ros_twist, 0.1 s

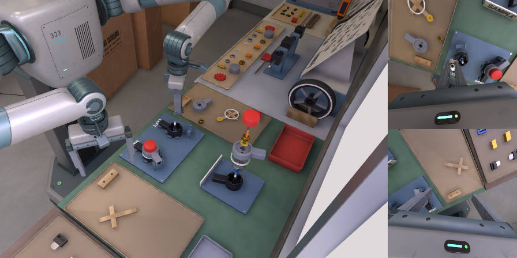R 488 -239 948, 0 0 -100, -60 -80 0, 128. L 489 107 912, 0 1 -100, 46 -89 -1, 14. Base. Camera 941 -518 1642, -35 58 -74, 83 55 4

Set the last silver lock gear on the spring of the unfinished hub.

right_twist: {linear: {x: 0.000, y: 0.000, z: 0.000}, angular: {x: 0.00, y: 0.00, z: 0.00}}
right_gripper: {position: 0.128}
left_twist: {linear: {x: 0.014, y: -0.052, z: -0.034}, angular: {x: 0.01, y: 0.00, z: 0.03}}
left_gripper: {position: 0.009}
cmd_vel: {linear: {x: 0.000, y: 0.000}, angular: {z: 0.00}}
